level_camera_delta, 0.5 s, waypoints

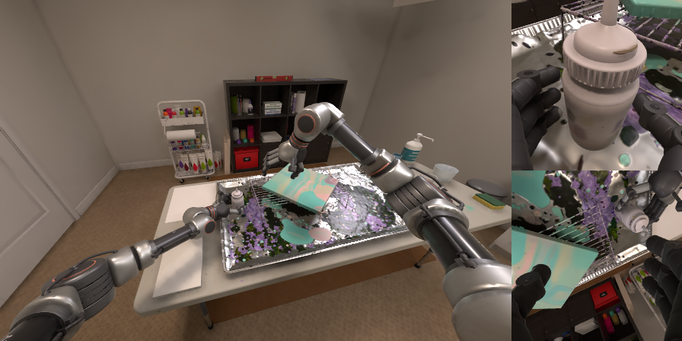R 90 344 538, -27 91 30, -96 -29 1, 94, tips 0 -57 145, 23 55 147, 0 55 147, -23 55 147. L -92 595 639, 64 31 70, 74 -1 -67, 72, tips 0 46 145, 23 -43 147, 0 -44 147, -23 -43 147. Base. Camera 654, 0 53 85, 100 0 0

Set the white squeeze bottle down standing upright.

R500500500500500500501t500500500i500500500m500500500r500500500 L496479496500500500504t500502500i500498500m500498500r500498500 B500500500
